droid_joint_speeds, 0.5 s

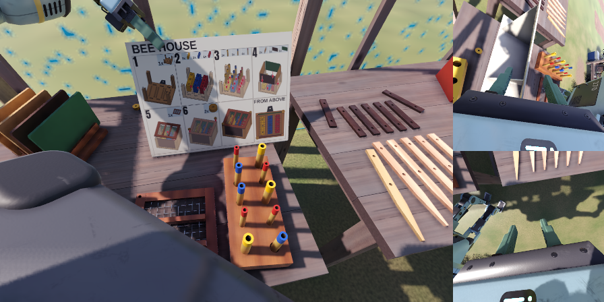R joints 152 65 -97 105 -70 109 -2, 440 -368 302, 0 0 -100, 70 -72 0, 48. L joints 140 65 -108 66 144 -87 139, 557 421 259, 12 -72 -68, -70 -55 46, 64. Torso joints 383. Base. Head 29 52. Camera 189 36 479, 55 30 -78, 48 -88 0

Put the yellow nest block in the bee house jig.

[0.00, 0.00, 0.00, 0.00, 0.00, 0.00, 0.00, 0.56, 0.09, -0.02, 0.04, -0.17, -0.20, -0.07, -0.11, 0.42, 0.000, 0.000, 0.000, 0.000, 0.00, 0.00]
